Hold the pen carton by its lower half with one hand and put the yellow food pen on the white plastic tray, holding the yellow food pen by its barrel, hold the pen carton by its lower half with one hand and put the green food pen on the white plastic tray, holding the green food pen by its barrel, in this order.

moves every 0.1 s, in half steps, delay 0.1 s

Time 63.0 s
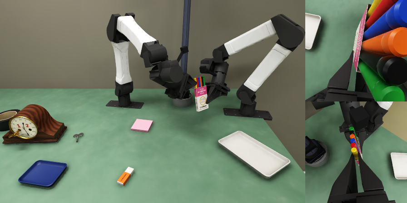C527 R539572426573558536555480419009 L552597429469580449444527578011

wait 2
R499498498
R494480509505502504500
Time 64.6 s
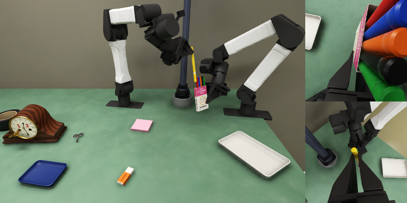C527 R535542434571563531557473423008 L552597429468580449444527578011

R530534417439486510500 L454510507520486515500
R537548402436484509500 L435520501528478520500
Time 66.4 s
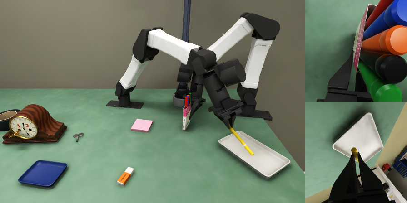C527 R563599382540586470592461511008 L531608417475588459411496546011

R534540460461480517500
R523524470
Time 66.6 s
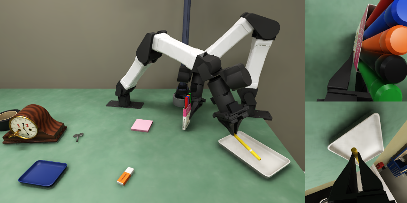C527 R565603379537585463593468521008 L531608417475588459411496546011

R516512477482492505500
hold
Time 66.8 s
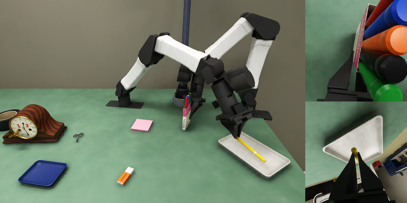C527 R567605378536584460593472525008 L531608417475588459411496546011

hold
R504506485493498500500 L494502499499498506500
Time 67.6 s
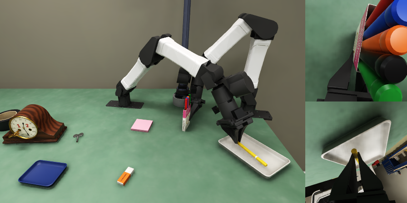C527 R567610377537583457592473527008 L531610417475587459411496546011

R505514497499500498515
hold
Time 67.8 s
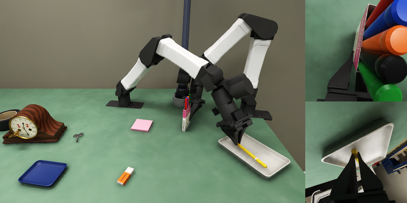C527 R568612377537582457592473527008 L531610417475587458411496546011

hold
hold
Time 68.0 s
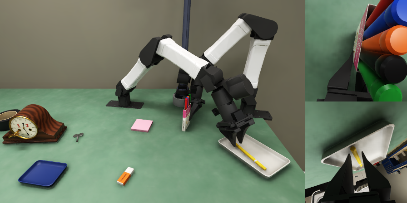C527 R568612376537582457592473527023 L531610417475587458411496546011

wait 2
R496492505504502502500
R490480514509506503500 L499500498499498503529
R490472521521514498500
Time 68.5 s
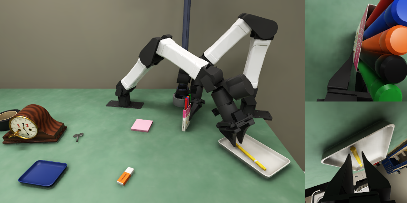C527 R568612376537582457592473527023 L531610417474587458411496546011

R489472527533524492516
R487474531543532488500
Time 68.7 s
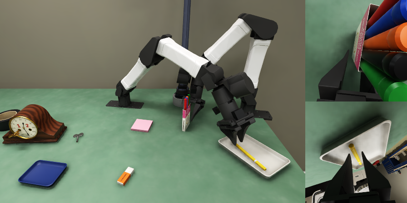C527 R568609376537583457593472526023 L531610417474587458411496546039

R483472531549538483500
R476472533553540486500
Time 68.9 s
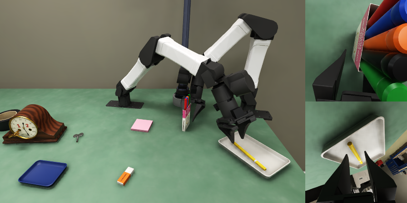C527 R567607377537584461593468518039 L531610417474587458411496546040

R469470536554540487500 L500500500
R464466539554540490500 L509494503498504497500
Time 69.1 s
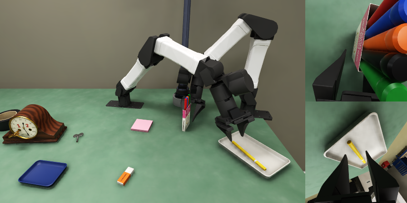C527 R566606378537587467593463507039 L531610417474587458411496546040

R458466541554538495500 L519486506497508492500
R450464544555536496500 L525474512496512491500
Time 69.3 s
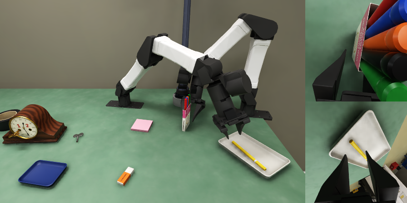C527 R563603379537589473592461494039 L531610417474587458411496546040

R444464545555536499500 L531464513494514492500
R434464549556534501500 L541456514489512495500
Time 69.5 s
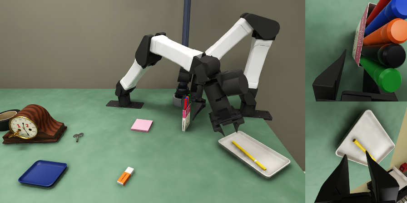C527 R560601381536591480590461482039 L532608418473587459412496548040

R429462553557532502500 L550448510483510504500
R423460557558530504500 L559440506473504511500
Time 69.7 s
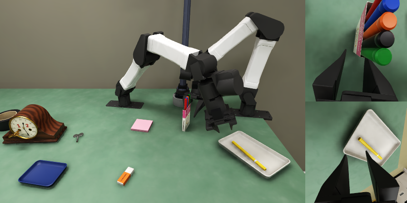C527 R556599383535593487588463471039 L533605420472587460414496551040

R416456562558526504500 L564434498468498517500
R408454560557520502500 L556428493464492522500
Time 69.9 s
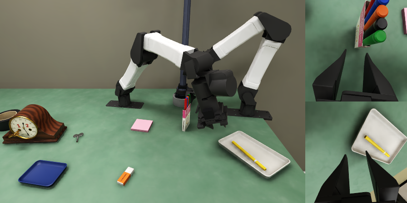C527 R551597385534594496586468460039 L536601422468585458417495555040

R400462559555514499500 L547426490462486526488
R396488556555512499500 L538426491461484529500
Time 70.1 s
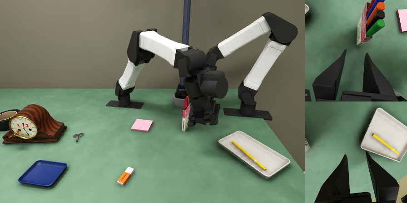C527 R544594388533594505584474452039 L540597424463581453418495556040

R396516556556508501500 L532428493461484529500
R407538556556508503500 L526428499463488530500
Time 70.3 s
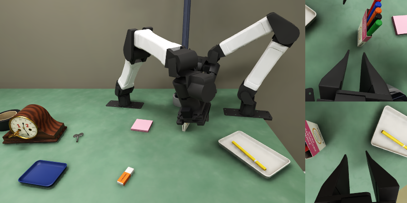C527 R536593390533593515581481445039 L542592424460575447417495556028

R423544554554508505500 L523432501464490529500
R444540550547508505500 L518444505470494523500
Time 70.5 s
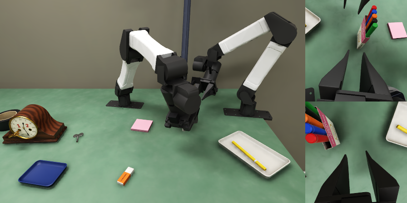C527 R528596394532591527580490440039 L544588425457568441416494555028

R462530540538506506500 L512456504476496519500
R480516528524504503500 L507470500485498513500
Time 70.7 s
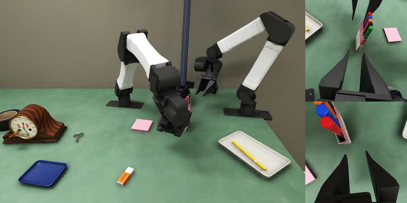C527 R523599397530588537578500438039 L545584427454561436417494555028

L503480498
R498500511
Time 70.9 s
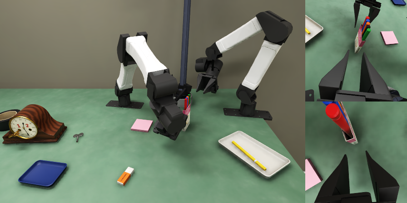C527 R520601399529585543577506436039 L546582427452557433417494555028

hold
R502502506
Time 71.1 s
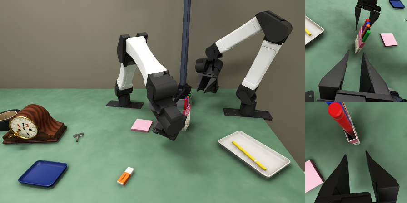C527 R520602400529585545577507436039 L546582427452555432416494555028

R512516507498492494500
R520528511493482490500
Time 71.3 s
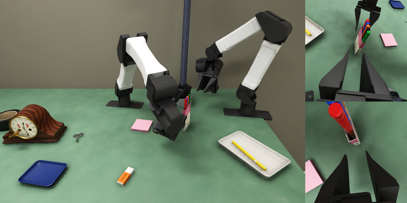C527 R520602400529585545577507436039 L546581427452555432416494554028

R522532521496472493500
R520528530500466500500
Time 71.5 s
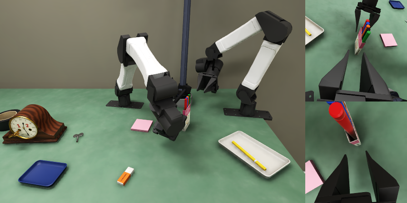C527 R521603401529584546578507438039 L546581427452555432416494554028

R519526528501468502500
R516524523498476501500
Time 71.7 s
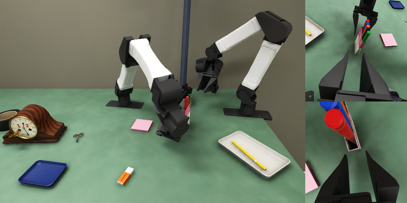C527 R523605403527584547582505443039 L546581427452555432416494554028

R508518519498484501500
hold
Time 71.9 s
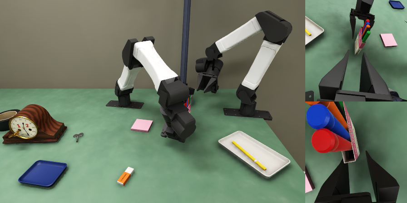C527 R525607405523584549586506449039 L546581427452555432416494554028

hold
R499508498
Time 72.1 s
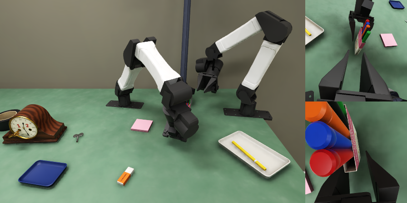C527 R525607406522584549587506451039 L546581427452555432416494554028

R498508497497496499470
R499506498
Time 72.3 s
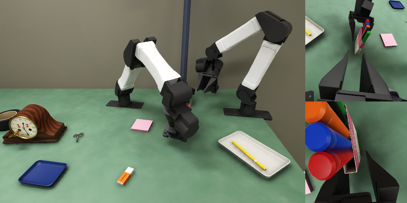C527 R525608406522584549587506452039 L546581427452555432416494554028

hold
hold
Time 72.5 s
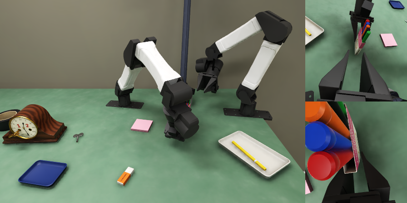C527 R525608406522584549587506452012 L546581427452555432416494554028

R498506497498498501497
R498506497498498501497
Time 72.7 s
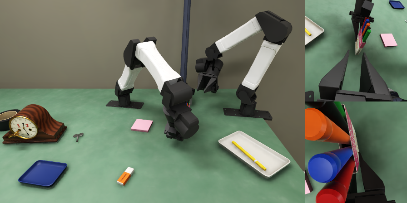C527 R525608406522584549588505452012 L546581427452555432416494554028

R499504498498500501497
R507502496498508501500 L494494502497504502500
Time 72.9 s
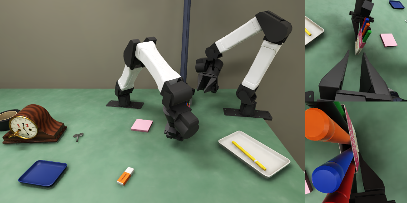C527 R525608406522584549588505452011 L546581427452555432416494554028

R515498494498518504500 L486494505497506502500
R519492497497528507500 L482492502494508502500
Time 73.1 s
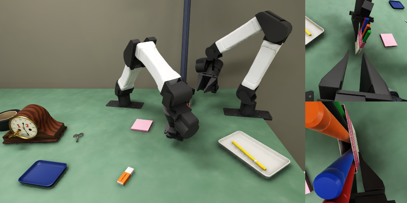C527 R526608406522584549588505452011 L546581427452555432416494554028

R523484501496532508500 L478490500
R519478506497528509500 L482490498
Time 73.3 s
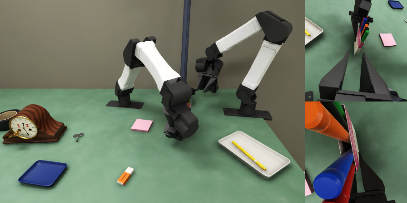C527 R526608407522585548585507449011 L545581427451555432417494555028

R514478507498522508500 L486490497
R511484505 L492492498496504501500
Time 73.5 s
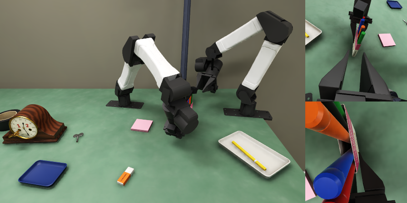C527 R527606408524586546582508443011 L544581427450554432417494556028

hold
R503494501
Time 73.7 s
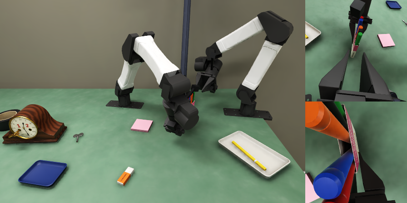C527 R528605408524586545579509440011 L544580427450554432418494557028

hold
L494496499
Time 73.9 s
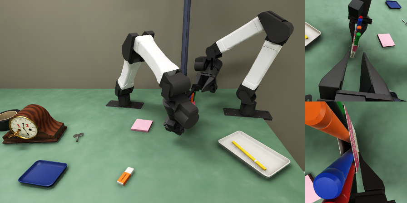C527 R528604408524586545578510439011 L543580427450554432418495557028

L482500498498506501500
L468504495498508501500
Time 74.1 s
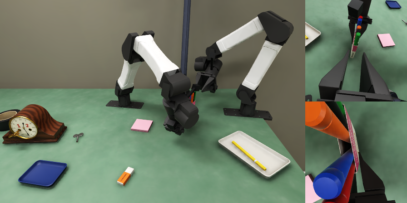C527 R528604408524586545578510439011 L543580426450554432418495557028

L457506486501510502500
L449508479503510501500
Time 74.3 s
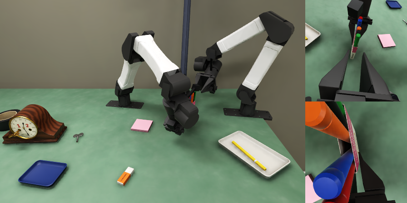C527 R528604408524586545578510438011 L542581425450554432418495557028

L456506472504506502500
L466506472503504501500
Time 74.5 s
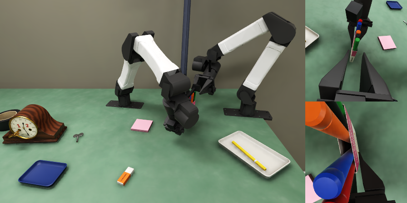C527 R528604408524586545578510438011 L540581422449554432418495557028

L478504481
hold
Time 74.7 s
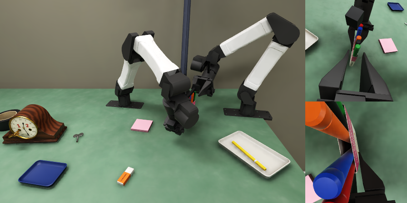C527 R528604408524586545578510438011 L538582419450554432418494556028

hold
hold
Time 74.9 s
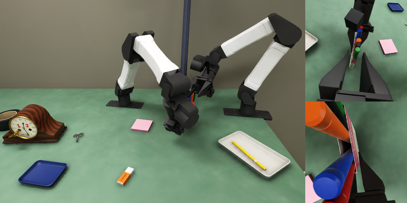C527 R528604408524586545578510438011 L537582418449554433418494557028

L495504506502502499480
hold
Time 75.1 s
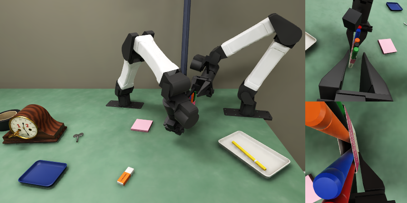C527 R528604408524586545578510438011 L537582419449554433419494558028

L497504502
hold
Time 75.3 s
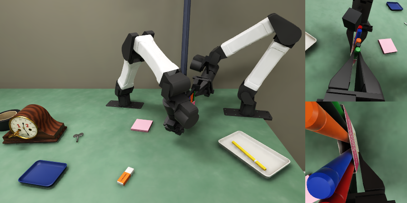C527 R528604408524586544578510439011 L537582419449554433419495558009

L498502501503502501497
hold
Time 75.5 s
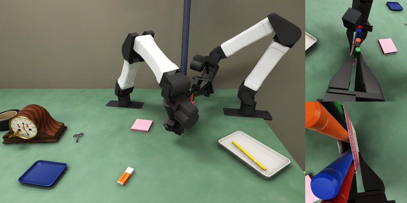C527 R528604408524586544578510439011 L537582419449554433418495558009

L499498503502502499500
L509482496498498494500
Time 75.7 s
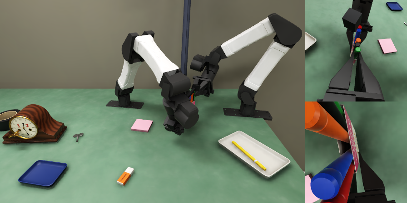C527 R528604408524586544578510439011 L537582419449554433419494558009

L518460490493496490500
L523434487492496488500
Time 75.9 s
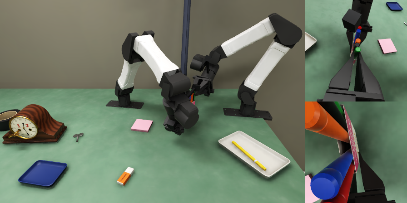C527 R528604408524586544578510439011 L537581419449554433419494558009

L525416488
L525402488
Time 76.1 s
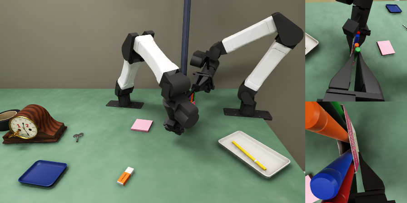C527 R528604408524586544578510438011 L537575419449554433418495557009

L525394488493498490500
L525394488496496493500
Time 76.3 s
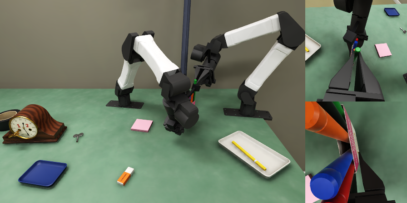C527 R528604408524586544578510438011 L538568419450554433418495557009

L525398488499494496500
L533418492509488506500
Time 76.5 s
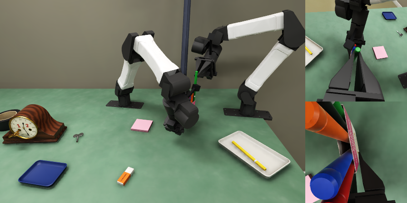C527 R528604408524586544578510438011 L538559418449554433418494557009

L542444494517482515500
L549476483525472522500
